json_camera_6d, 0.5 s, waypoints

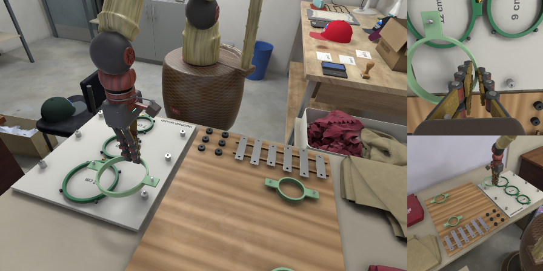R -190 51 643, -4 77 64, 30 -60 74, 9. Base. Camera 559, 4 -77 -64
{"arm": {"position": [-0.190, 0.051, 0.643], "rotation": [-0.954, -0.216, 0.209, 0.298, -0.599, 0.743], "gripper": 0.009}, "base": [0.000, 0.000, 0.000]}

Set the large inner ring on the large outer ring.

{"arm": {"position": [-0.295, 0.052, 0.679], "rotation": [-0.954, -0.223, 0.202, 0.298, -0.597, 0.745], "gripper": 0.000}, "base": [0.000, 0.000, 0.000]}
